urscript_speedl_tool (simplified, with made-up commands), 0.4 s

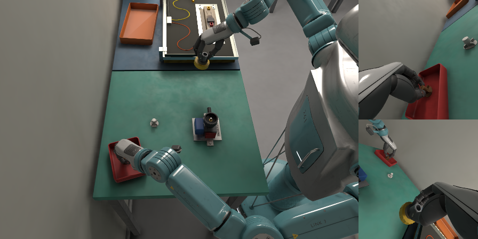R 107 616 679, -20 98 5, -97 -19 -17, 12, tips 16 32 124, 24 59 125, 6 58 125. L -153 734 328, -30 95 7, 78 28 -56, 0, tips 16 -39 124, 24 -60 126, 6 -47 123. Base. Camera 767, 2 84 55, 100 -3 0

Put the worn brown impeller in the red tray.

right: speedl(in_tool([0.000, 0.000, 0.000, 0.00, 0.00, 0.00]), a=5)
right: rq_move(255)
right: set_thumb([0.000, 0.000, 0.000])
right: set_index([0.000, 0.000, 0.000])
right: set_middle([0.000, 0.000, 0.000])
left: speedl(in_tool([0.000, 0.000, 0.000, 0.00, 0.00, 0.00]), a=5)
left: rq_move(247)
left: set_thumb([-0.007, 0.027, 0.008])
left: set_index([0.005, -0.028, 0.007])
left: set_middle([0.003, -0.005, 0.003])
set_base([0.000, 0.000, 0.000])
